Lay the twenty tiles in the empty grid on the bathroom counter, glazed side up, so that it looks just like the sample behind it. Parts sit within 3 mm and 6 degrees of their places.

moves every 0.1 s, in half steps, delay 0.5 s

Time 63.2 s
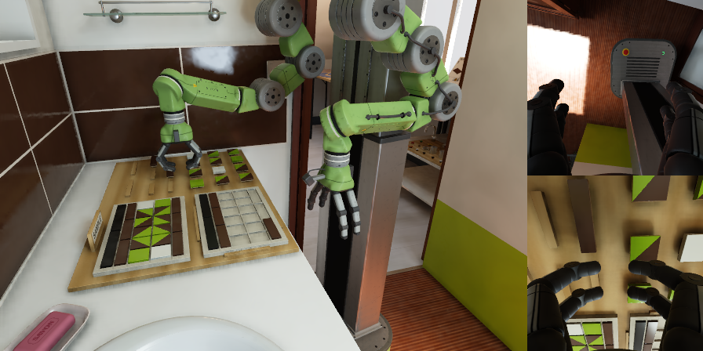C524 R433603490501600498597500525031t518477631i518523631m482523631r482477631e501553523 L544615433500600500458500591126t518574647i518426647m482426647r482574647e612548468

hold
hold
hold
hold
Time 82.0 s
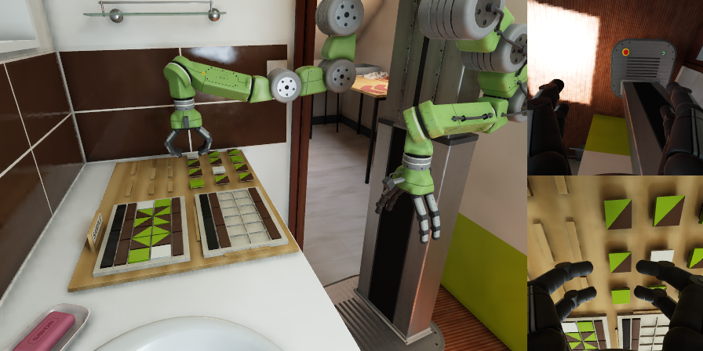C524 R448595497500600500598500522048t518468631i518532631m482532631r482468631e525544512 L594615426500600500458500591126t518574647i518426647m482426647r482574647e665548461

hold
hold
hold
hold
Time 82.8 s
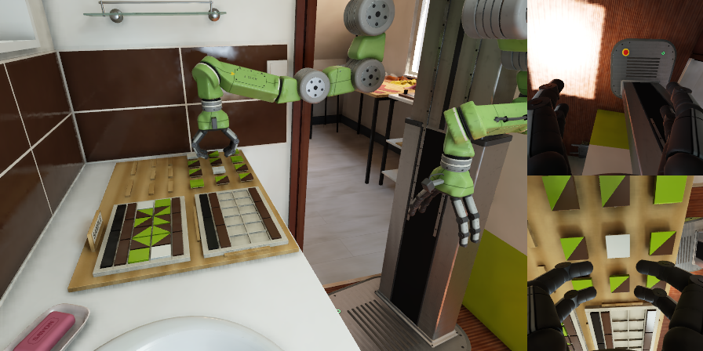C524 R462596495501600500598500522048t518468631i518532631m482532631r482468631e537544511 L608615424500600500458500591126t518574647i518426647m482426647r482574647e677548459

R540536589500498500500
R545530598500498500500
R544524595500496500500
R534528576
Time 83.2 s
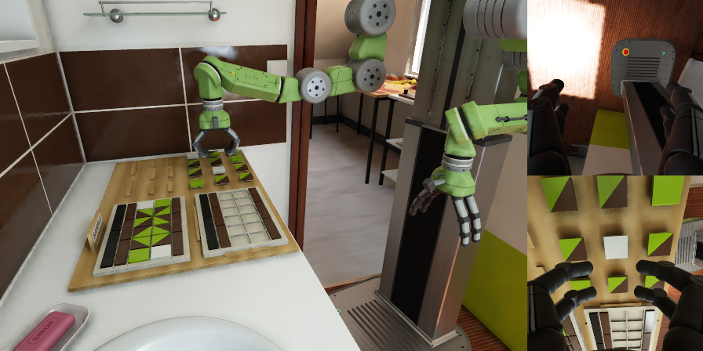C524 R464596498500600500598500522048t518468631i518532631m482532631r482468631e539546512 L609615424500600500458500591126t518574647i518426647m482426647r482574647e678548459

R525536551
R511528526
hold
R500500500502500501500
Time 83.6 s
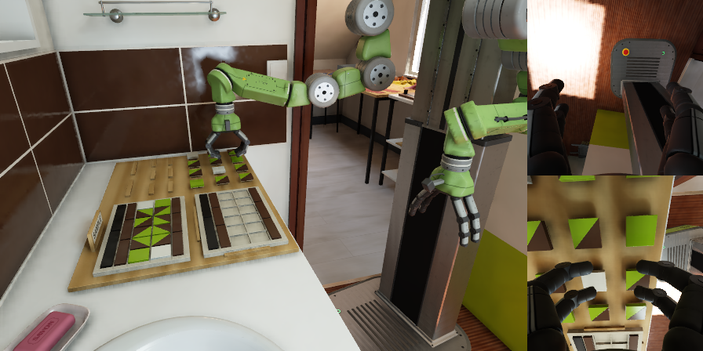C524 R472603516500600499597500524048t518468631i518532631m482532631r482468631e550550519 L609615424500600500458500591126t518574647i518426647m482426647r482574647e678548459

hold
hold
hold
hold
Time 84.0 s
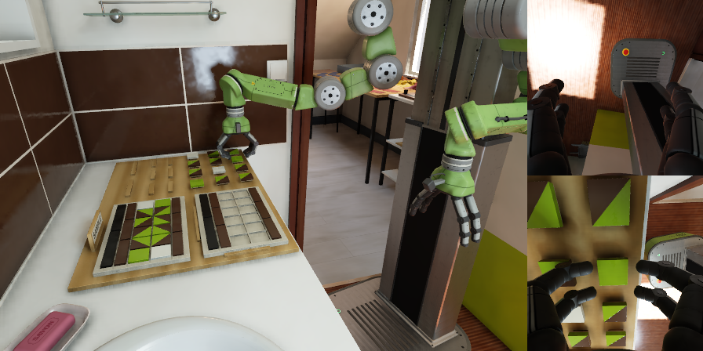C524 R476608526500600499597500525048t518468631i518532631m482532631r482468631e553552521 L609615424500600500458500591126t518574647i518426647m482426647r482574647e678548459

hold
R499500497
hold
hold
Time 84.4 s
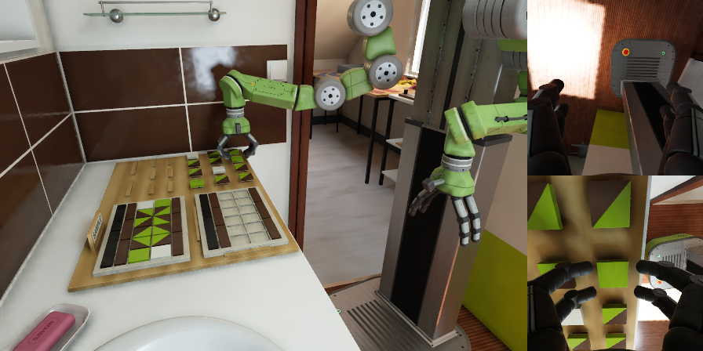C524 R476609526500600500597500525048t518468631i518532631m482532631r482468631e553553521 L609615424500600500458500591126t518574647i518426647m482426647r482574647e678548459

hold
R500506500t500505500i500495500m500495500r500506500
R498512499t500511500i500489500m500489500r500511500
Rt500501500i500497499m500498499r500502499
Rt500504499i500493498m500494498r500506498
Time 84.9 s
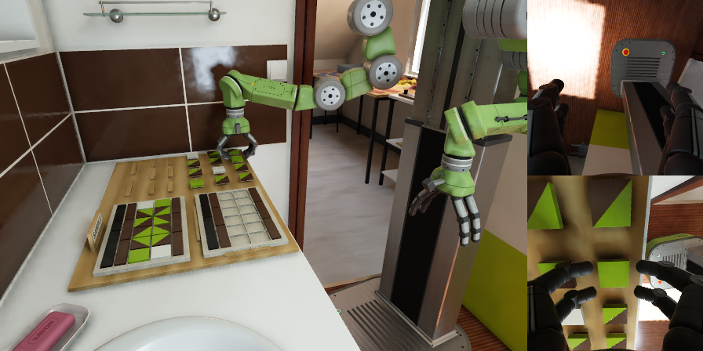C524 R476609526500600500597500525048t518468631i518532631m482532631r482468631e553553521 L609615424500600500458500591126t518574647i518426647m482426647r482574647e678548459

Rt500499499i500498499m500498499r500502499
Rt500503499i500495499m500494499r500506499
Rt500502499i500495499m500495499r500506499
hold
Rt500503499m500494498r500507498
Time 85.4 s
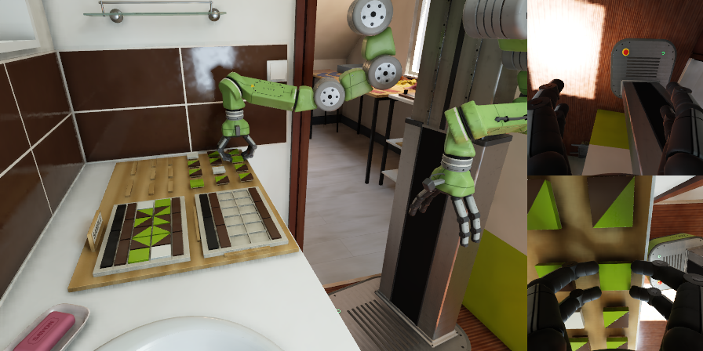C524 R476610526500600500597500525037t518473631i518526630m482526631r482474631e552553521 L609615424500600500458500591126t518574647i518426647m482426647r482574647e678548459

R501498498t500504498i500494498m500493497r500508497
R501488498
R501476496
R504468474
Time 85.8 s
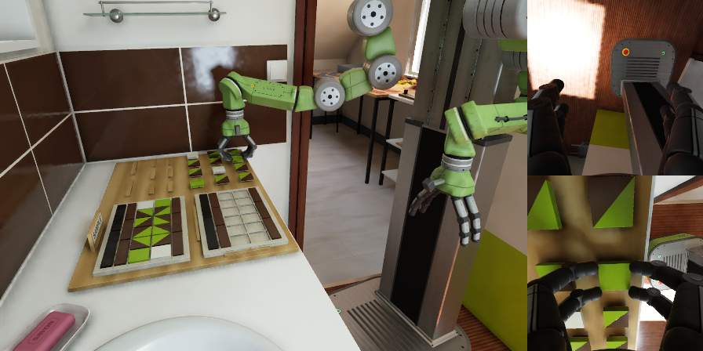C524 R476610526500600500597500525034t518474630i518524630m482524630r482475630e552553521 L609615424500600500458500591126t518574647i518426647m482426647r482574647e678548459

R507466445
R510472409
R512480384497498501500
R513490372
R513496370
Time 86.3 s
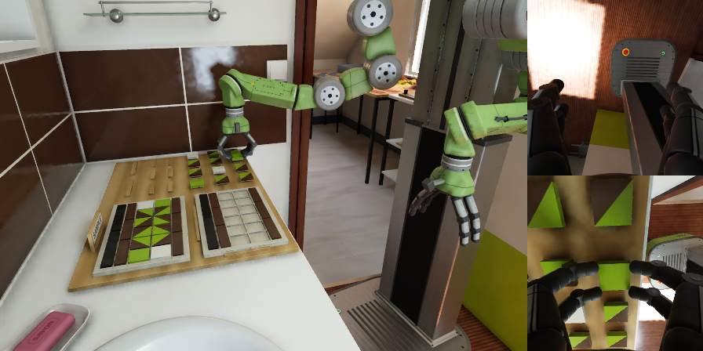C524 R476606523500600500597500525034t518474630i518524630m482524630r482475630e553552520 L609615424500600500458500591126t518574647i518426647m482426647r482574647e678548459

R514500368
R515500370496500500500
R515500370
R513498372495500502500
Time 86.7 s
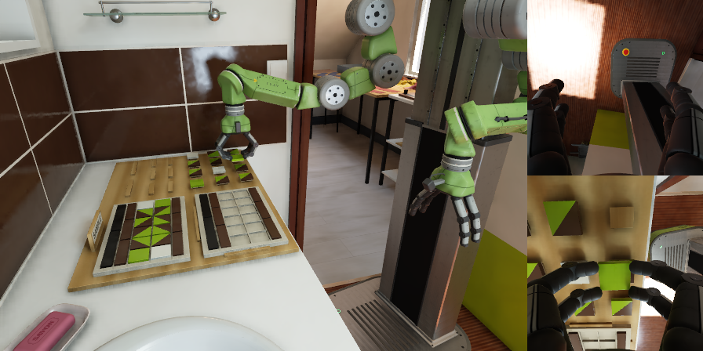C524 R478602501499600499597501526034t518474630i518524630m482524630r482475630e553551515 L609615424500600500458500591126t518574647i518426647m482426647r482574647e678548459

R513498370e480492449
R513498370
R513500370
R515500372495500502500
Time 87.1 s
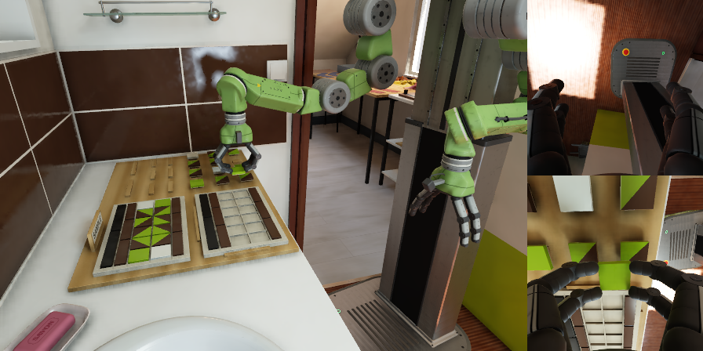C524 R480602478499600498597501526034t518474630i518524630m482524630r482475630e551552509 L609615424500600500458500591126t518574647i518426647m482426647r482574647e678548459

R513498372
R513498370
R513502370495500502500
R513508376
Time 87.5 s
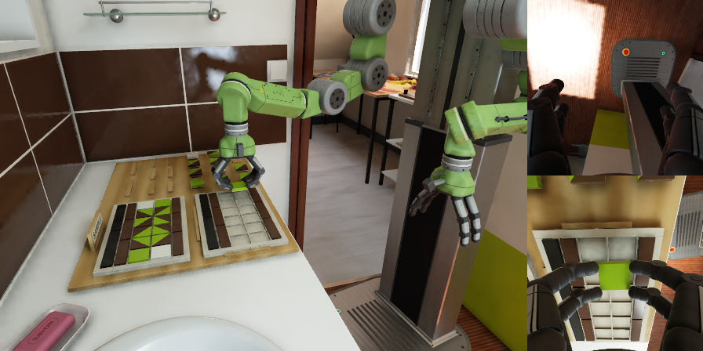C524 R483602447498600498597502526034t518474630i518524630m482524630r482475630e545550494 L609615424500600500458500591126t518574647i518426647m482426647r482574647e678548459

R512518401
R509524430
R503520467
R499506491
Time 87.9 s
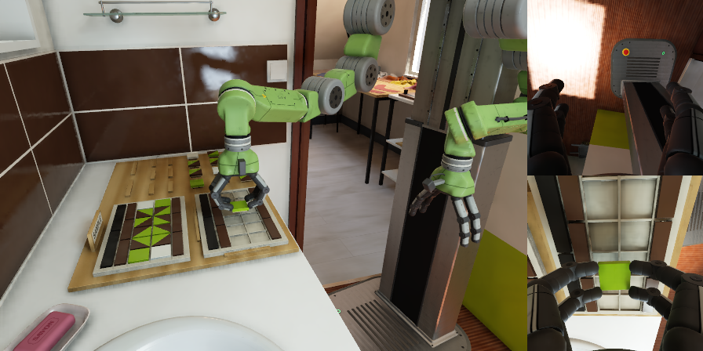C524 R486602419497600496597504526034t518474630i518524630m482524630r482475630e540545478 L609615424500600500458500591126t518574647i518426647m482426647r482574647e678548459

hold
hold
R499498502497500501500
hold
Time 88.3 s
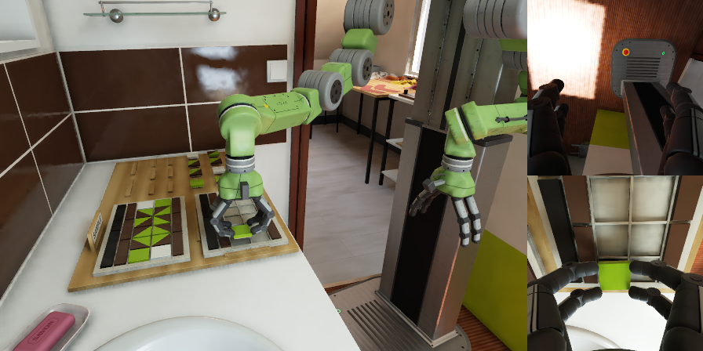C524 R488607404497600495597504526034t518474630i518524630m482524630r482475630e537541468 L609615424500600500458500591126t518574647i518426647m482426647r482574647e678548459

R501502503498500499500
R499506504497500497500
R500510504495500496500
R502510505
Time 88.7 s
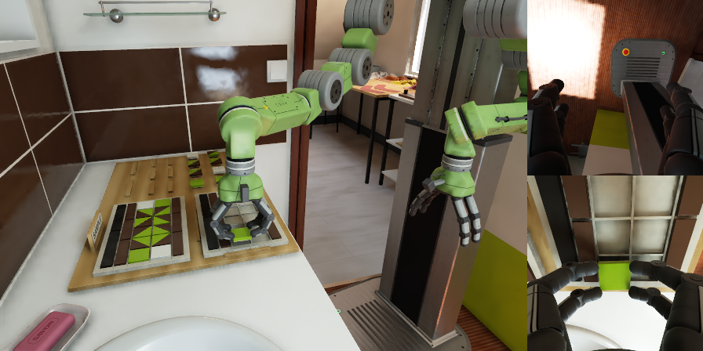C524 R487607403497600494597505526034t518474630i518524630m482524630r482475630e537540467 L609615424500600500458500591126t518574647i518426647m482426647r482574647e678548459

R502508505503500497500
R499504502510500496500
R501502498511500494500
hold
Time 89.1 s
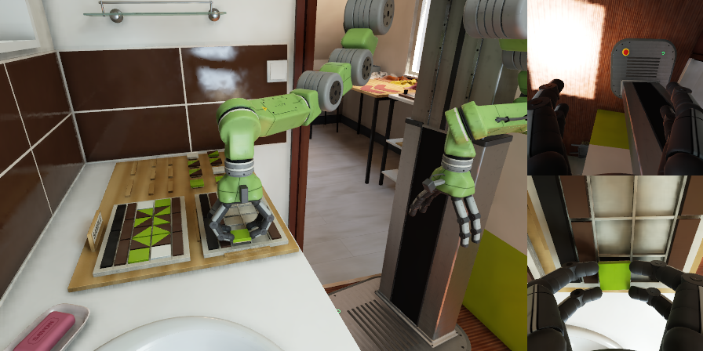C524 R487608403498600492597504526034t518474630i518524630m482524630r482475630e537541468 L609615424500600500458500591126t518574647i518426647m482426647r482574647e678548459

hold
hold
R501496503
hold
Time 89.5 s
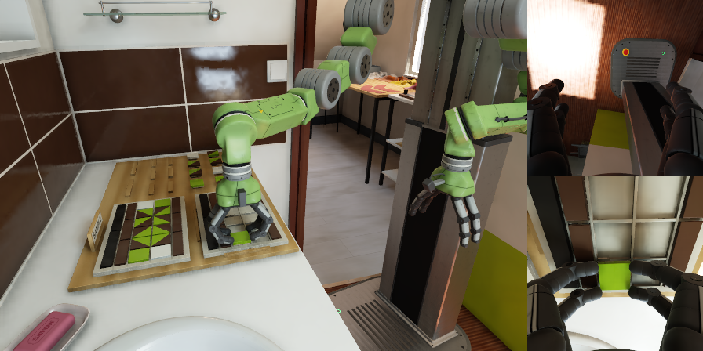C524 R487610404501600497597499526034t518474630i518524630m482524630r482475630e534537465 L609615424500600500458500591126t518574647i518426647m482426647r482574647e678548459

Rt500502500i500497499m500496499r500504499
R501498503500502500500t500499500i500499500m500499500r500501500
Ri500501500m500501500r500499500
Rt500498500i500502500m500502500r500498500
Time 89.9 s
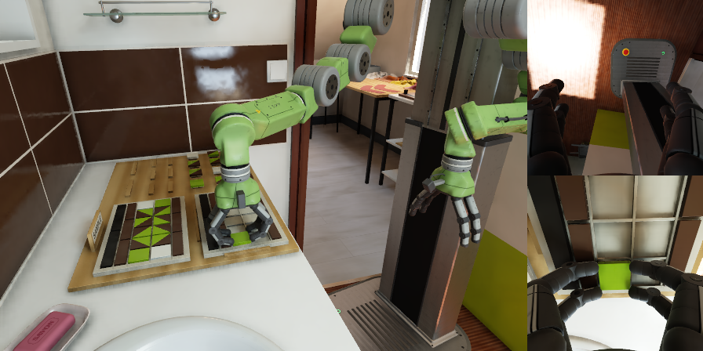C524 R487610404502600497597499526034t518474630i518524630m482524630r482475630e534537465 L609615424500600500458500591126t518574647i518426647m482426647r482574647e678548459

Rt500497500i500503500m500503500r500497500
Rt500494500i500507500m500507500r500493500
R502494501
R502484501t500497500r500496500
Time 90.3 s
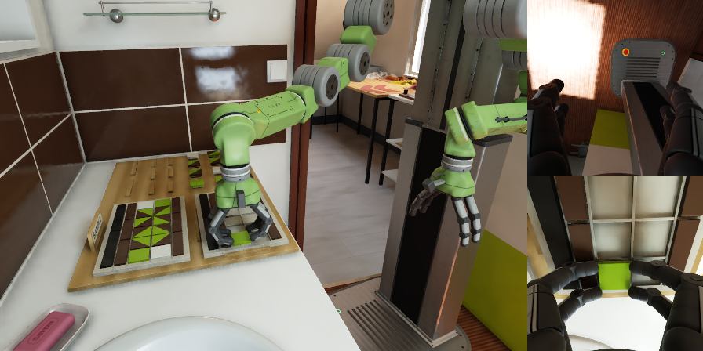C524 R487610404502600498597499525034t518474630i518524630m482524630r482475631e534537465 L609615424500600500458500591126t518574647i518426647m482426647r482574647e678548459

R497474514
R485468537
R471470566
R458478593502498501500
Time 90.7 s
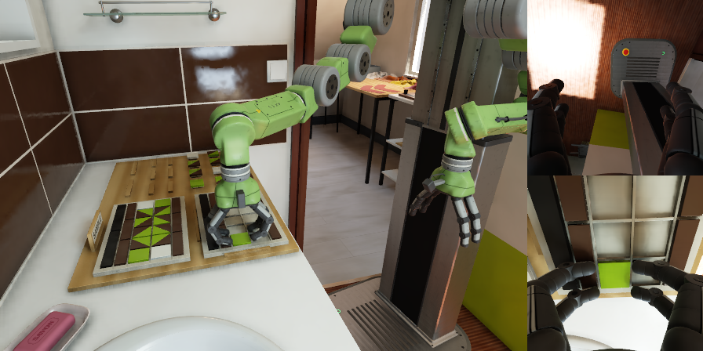C524 R487609404502600498597499525045t518468630i518530630m482530631r482470631e534537465 L609615424500600500458500591126t518574647i518426647m482426647r482574647e678548459

R450488609
R448494613e491510561 Le500502500
R448498613
R450500614502500501500
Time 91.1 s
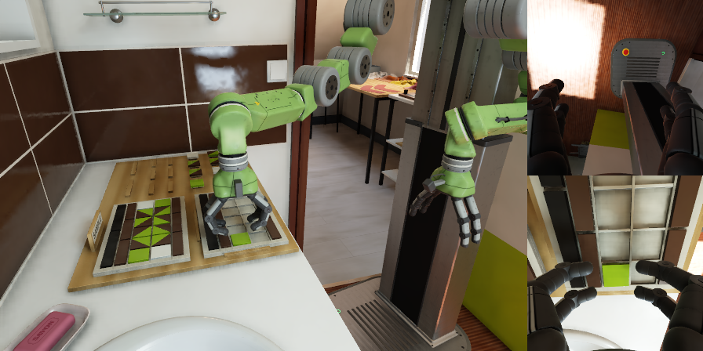C524 R484604410502600497597499525048t518468630i518531630m482532631r482468631e534539470 L609615424500600500458500591126t518574647i518426647m482426647r482574647e678548459

R450500614
R449500611
R449498611502502501500
R449498611
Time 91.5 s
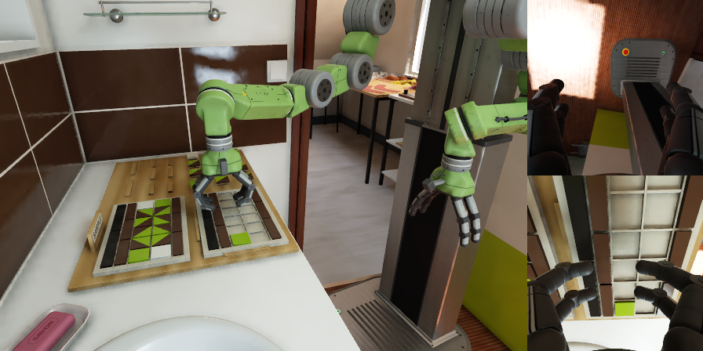C524 R474602433501600498597499526048t518468630i518531630m482532630r482468631e533542483 L609615424500600500458500591126t518574647i518426647m482426647r482574647e678548459

R449500611504500501500
R450500609
R451502612
R451508612
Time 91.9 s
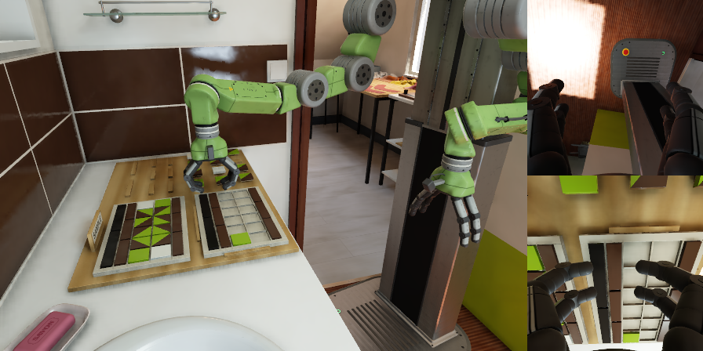C524 R463602457501600498597500525048t518468630i518531630m482532630r482468631e530543494 L609615424500600500458500591126t518574647i518426647m482426647r482574647e678548459

R457520597501500503500
R467534571
R482532545
R493514519
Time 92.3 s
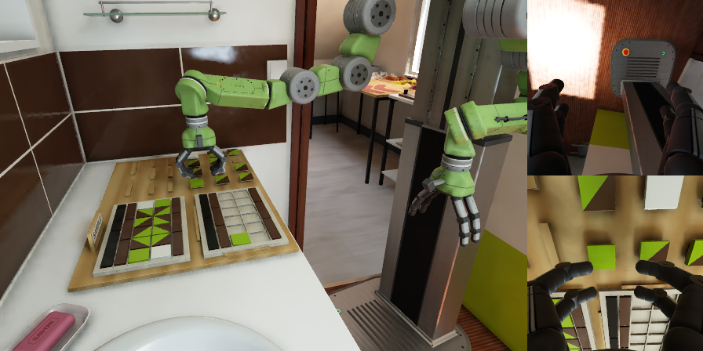C524 R452603480501600499597499525048t518468630i518531630m482532630r482468631e525542503 L609615424500600500458500591126t518574647i518426647m482426647r482574647e678548459

hold
hold
R503498499
R503502499t500506500i500495500m500495500r500506500
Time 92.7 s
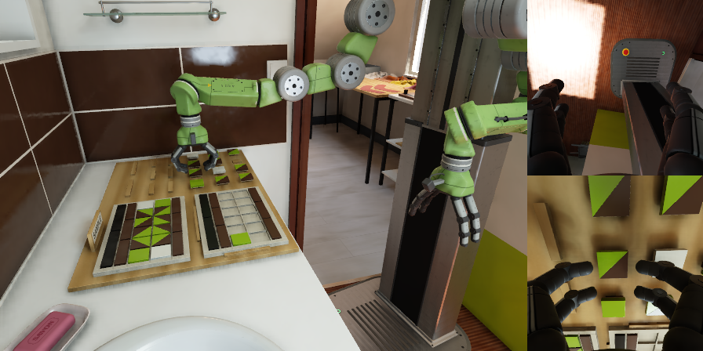C524 R445609496501600499597500525048t518468630i518531630m482532630r482468631e521543509 L609615424500600500458500591126t518574647i518426647m482426647r482574647e678548459

R503510499t500511500i500490500m500489500r500511500
R501510498t500501500i500498500m500497499r500503499
Rt500503499i500494498m500494498r500506498
hold
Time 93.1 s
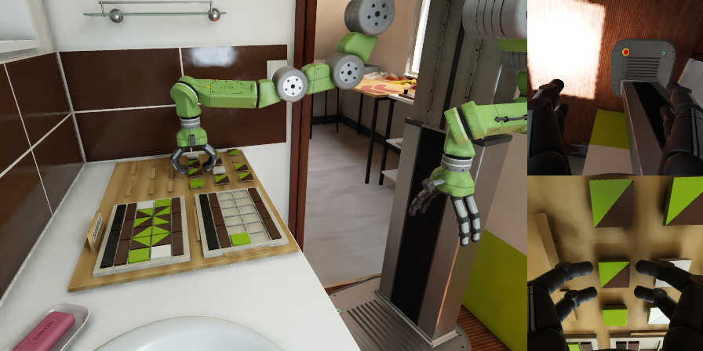C524 R444609497500600500597500525048t518468630i518531630m482532630r482468631e521543509 L609615424500600500458500591126t518574647i518426647m482426647r482574647e678548459

hold
R504500501i500496499m500496499r500504499
Rt500503499i500495499m500495499r500505499
Rm500494499r500506498
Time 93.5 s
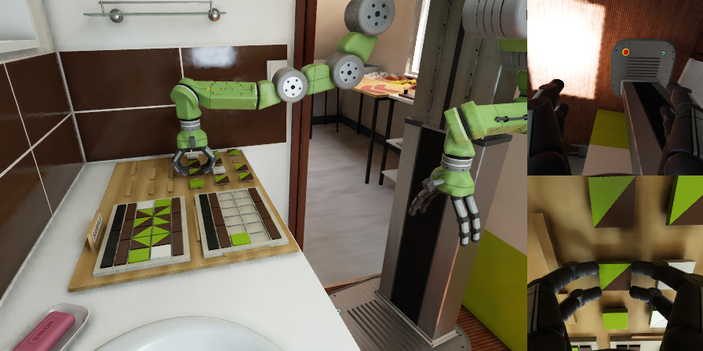C524 R444610497500600500597500525037t518473630i518526630m482526630r482475630e520543509 L609615424500600500458500591126t518574647i518426647m482426647r482574647e678548459

Ri500494499
R502494501m500494498
R502482501
R507470488500506500500i500495498e505486493 Le502500501
R518464466500518500500e514490486
R534468436499534502500e525502475
R547476409499550502500
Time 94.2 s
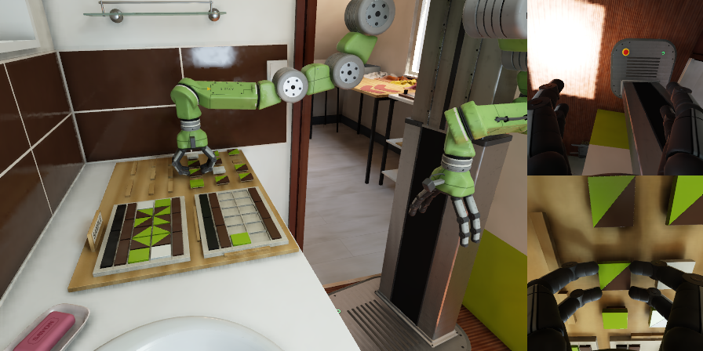C524 R444610497500600500597500525034t518474630i518524630m482524630r482475630e521544509 L609615424500600500458500591126t518574647i518426647m482426647r482574647e678548459

R555484390498560499500
R556492387496562499500
R558498387496562500500
R557500389496562500500
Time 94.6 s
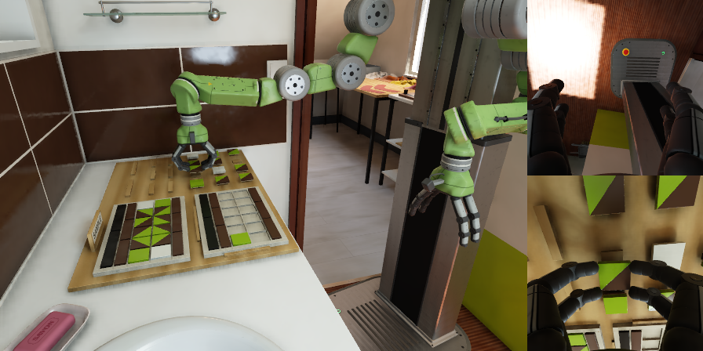C524 R448604490499600499599501513034t518474630i518524630m482524630r482475630e524542507 L609614424500600500458500591126t518574647i518426647m482426647r482574647e678548459

R557500389496562499500
R555498389496562499500
R555498389494562498500
R555498389494562500500
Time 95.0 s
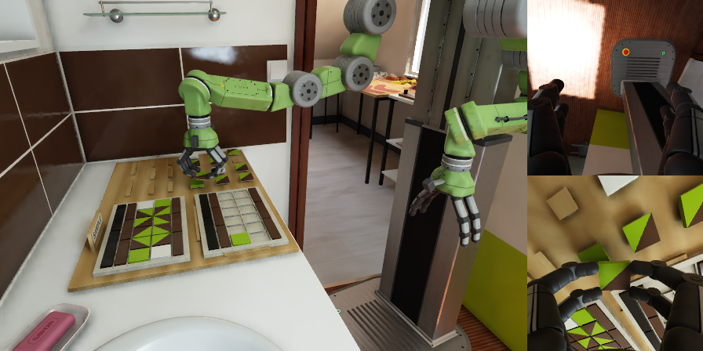C524 R459602466498600498595501469034t518474630i518524630m482524630r482475630e530546498 L609615424500600500458500591126t518574647i518426647m482426647r482574647e678548459

R556502391494562500500
R557506389494564498500
R552514402494556498500
R538524427496542499500
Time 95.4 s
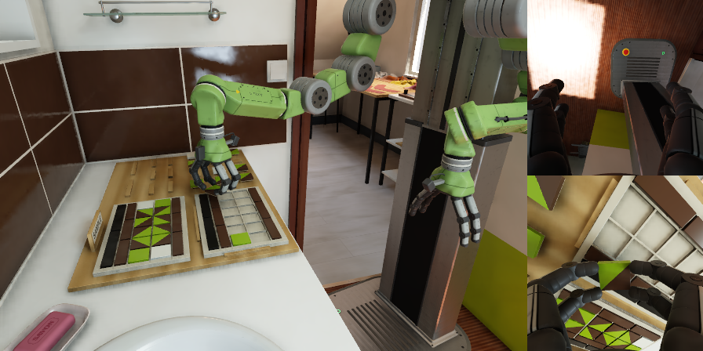C524 R470602443497600497572500431034t518474630i518524630m482524630r482475630e534549488 L609615424500600500458500591126t518574647i518426647m482426647r482574647e678548459

R523524458496526499500
R509512484
hold
hold
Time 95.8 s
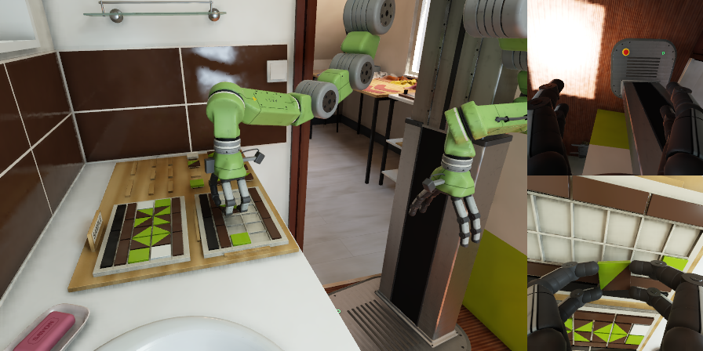C524 R480603422497600495540497408034t518474630i518524630m482524630r482475630e537549480 L609615424500600500458500591126t518574647i518426647m482426647r482574647e678548459

hold
R501498503
Ri500494497
R500498504
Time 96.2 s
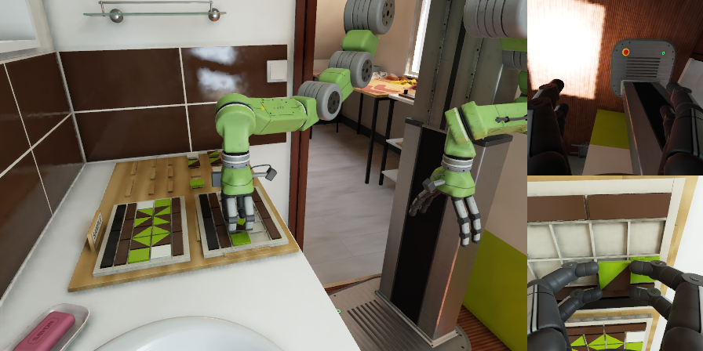C524 R484607414496600494525496403034t518474630i518524630m482524630r482475630e538548474 L609615424500600500458500591126t518574647i518426647m482426647r482574647e678548459

hold
hold
hold
R502504501500502500500
R502510501
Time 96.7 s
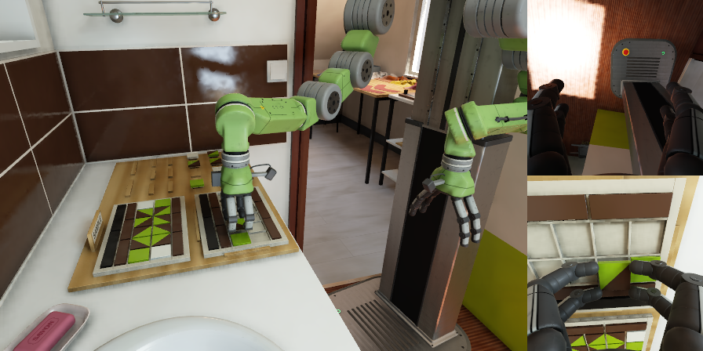C524 R484607414496600494526495403034t518474630i518524630m482524630r482475630e538549475 L609615424500600500458500591126t518574647i518426647m482426647r482574647e678548459

R501510503
R500508504501500498500
R501506503506500496500
R500502500511500494500
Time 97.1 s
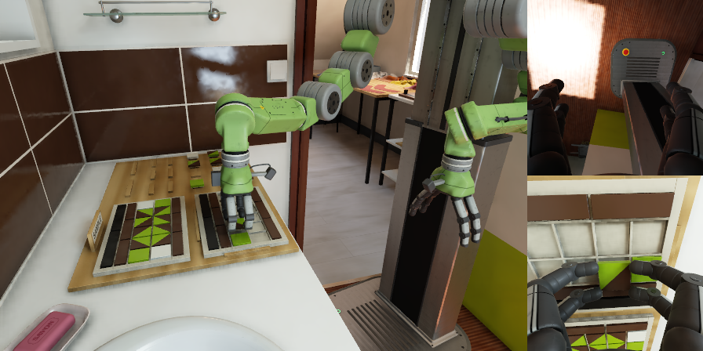C524 R484608414496600494525495403034t518474630i518524630m482524630r482475630e538549475 L609615424500600500458500591126t518574647i518426647m482426647r482574647e678548459

R500500500510500496500
R502498501
hold
hold
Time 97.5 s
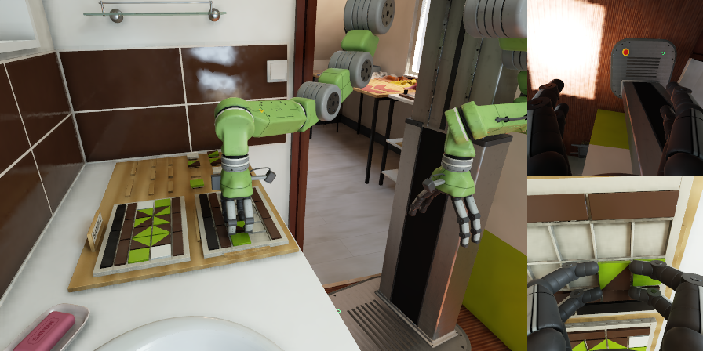C524 R484610414497600495525496403034t518474630i518524630m482524630r482475630e538549475 L609615424500600500458500591126t518574647i518426647m482426647r482574647e678548459

R501498503i500495497m500496498r500505498
Rt500501500i500498500m500498500r500502500
Rt500499500i500501500m500501500r500499500
Rt500498500r500498500
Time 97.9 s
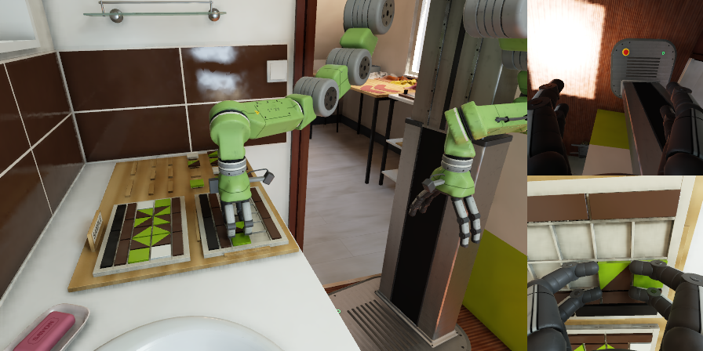C524 R484610414500600501525501403034t518474630i518524630m482524630r482475630e535545471 L609615424500600500458500591126t518574647i518426647m482426647r482574647e678548459

Rt500497500i500503500m500503500r500497500
R501496503t500495500i500506500m500506500r500494500
R501488503t500495500i500507500m500506500
R500480506r500496500
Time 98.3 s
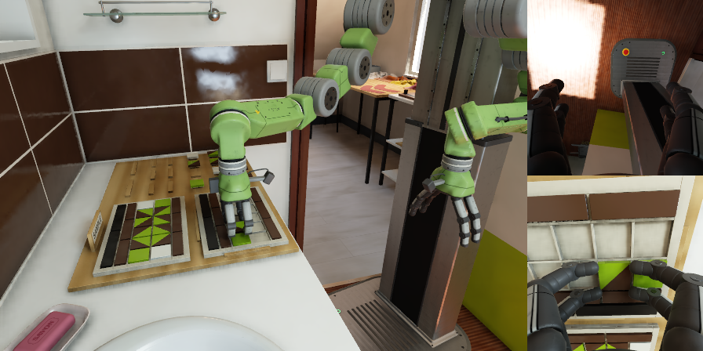C524 R484610414500600501525501403034t518474630i518524630m482524630r482475630e535545471 L609615424500600500458500591126t518574647i518426647m482426647r482574647e678548459

R494472526
R488466551
R481472585
R473480610
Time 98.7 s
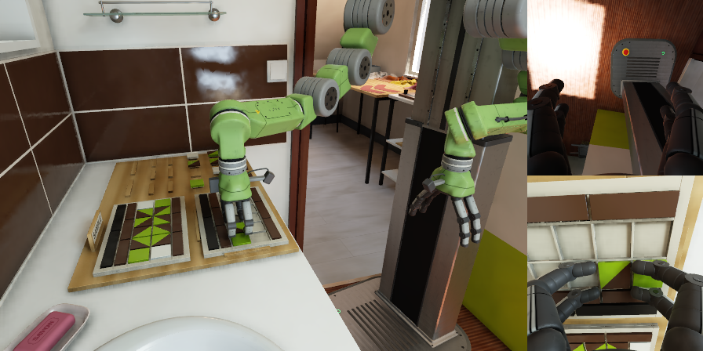C524 R484609414500600500525500403044t518469630i518529630m482529630r482470630e535545471 L609615424500600500458500591126t518574647i518426647m482426647r482574647e678548459

R470490624e507516569 Le500502500
R469496626
R470500624
R469500621
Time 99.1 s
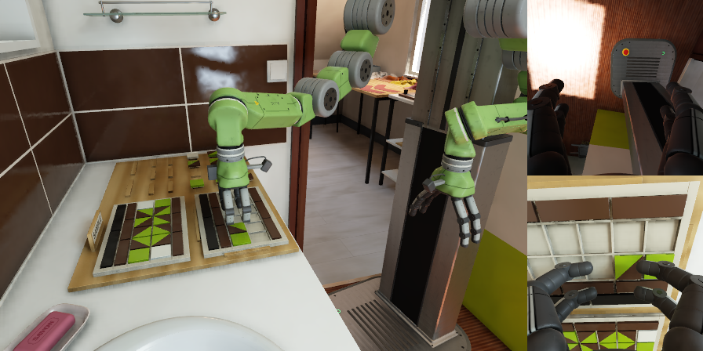C524 R482603424500600500525500403048t518467630i518532630m482531630r482468630e536548478 L609615424500600500458500591126t518574647i518426647m482426647r482574647e678548459

R469500621
R471500622
R470498624
R470500624
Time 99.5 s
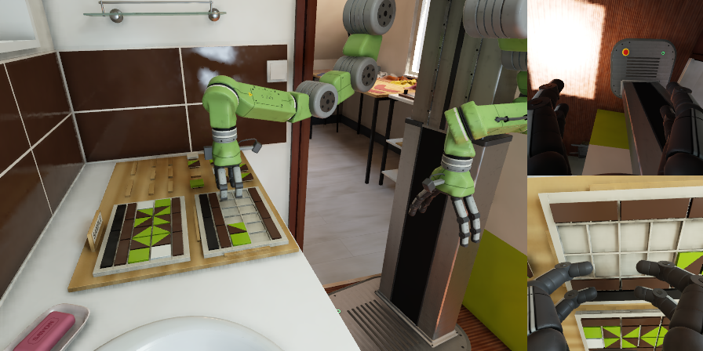C524 R475602449500600500525500403048t518467630i518532630m482531630r482468630e538551492 L609615424500600500458500591126t518574647i518426647m482426647r482574647e678548459

R471500622500498500500
R471500620
R470498619
R470498619
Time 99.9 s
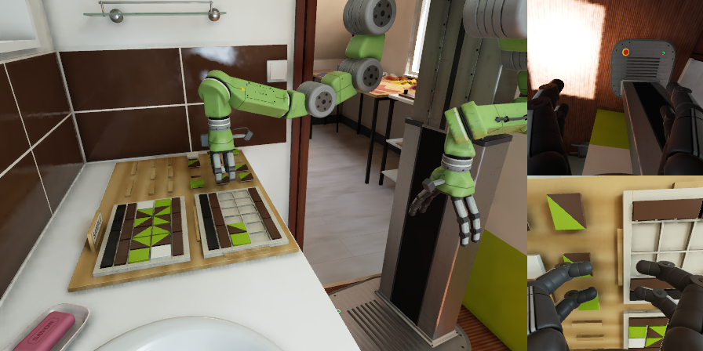C524 R469602475500600500525500403048t518467630i518532630m482531630r482468630e539553503 L609615424500600500458500591126t518574647i518426647m482426647r482574647e678548459

R470498619e482484540 Le500502500
R471500620e477482540
R470504619e475486542
R471514615e472488543
